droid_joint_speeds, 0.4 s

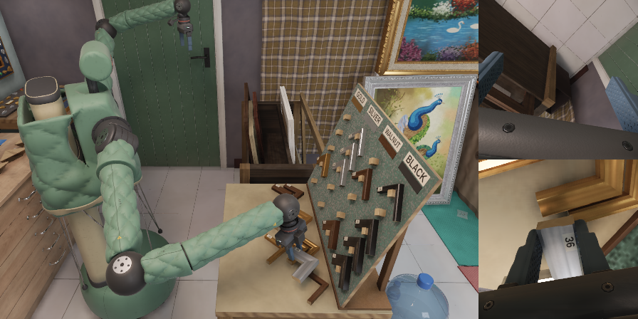R joints -45 70 53 105 72 -88 72, 513 -835 801, 19 -11 -97, 95 28 15, 35. L joints 150 60 -120 108 123 -104 44, 608 377 1240, 0 0 -100, 0 100 0, 110. Torso joints 511. Base. Camera -28 -1444 1689, 40 75 -54, 88 -47 -1

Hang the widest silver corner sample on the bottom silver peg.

[0.09, 0.02, -0.24, 0.36, -0.56, 0.58, 0.51, 1.00, 0.00, 0.00, 0.00, 0.00, 0.00, 0.00, 0.00, 0.00, 0.001, 0.000, 0.000, 0.000]
